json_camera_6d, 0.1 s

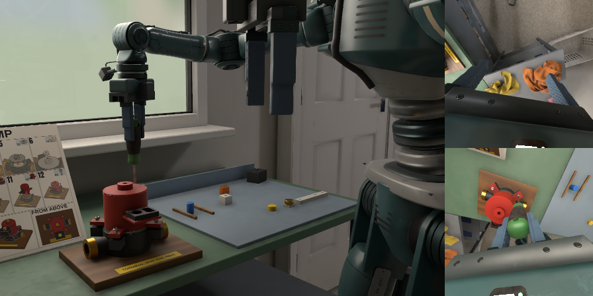R -194 -31 970, 0 99 17, 36 -16 92, 31. L 47 -53 464, 0 99 17, 13 17 -98, 110. Base. Camera 393, 0 -99 -17
{"right": {"position": [-0.194, -0.031, 0.970], "rotation": [-0.931, -0.056, 0.359, 0.364, -0.156, 0.918], "gripper": 0.031}, "left": {"position": [0.047, -0.053, 0.464], "rotation": [0.992, -0.024, 0.125, 0.127, 0.170, -0.977], "gripper": 0.110}, "base": [0.000, 0.000, 0.000]}

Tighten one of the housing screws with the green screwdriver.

{"right": {"position": [-0.194, -0.026, 0.972], "rotation": [-0.997, 0.020, -0.079, -0.081, -0.167, 0.983], "gripper": 0.022}, "left": {"position": [0.047, -0.053, 0.465], "rotation": [0.992, -0.024, 0.125, 0.127, 0.170, -0.977], "gripper": 0.110}, "base": [0.000, 0.000, 0.000]}
